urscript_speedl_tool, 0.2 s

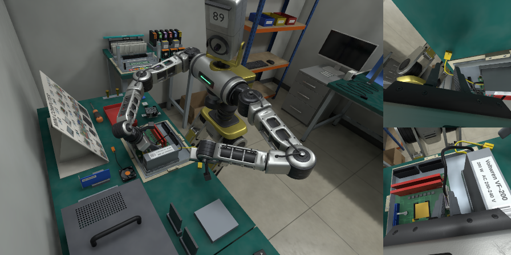R -77 727 696, 57 74 36, 53 0 -85, 11. L 134 708 622, 5 85 52, -100 1 8, 33. Base. Camera 777, 8 64 76, 99 -13 0

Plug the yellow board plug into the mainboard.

speedl(in_tool([0.000, 0.000, 0.000, 0.00, 0.00, 0.00]), a=5) # right
rq_move(255) # right
speedl(in_tool([0.000, 0.000, 0.000, 0.00, 0.00, 0.00]), a=5) # left
rq_move(179) # left
set_base([0.000, 0.000, 0.00])
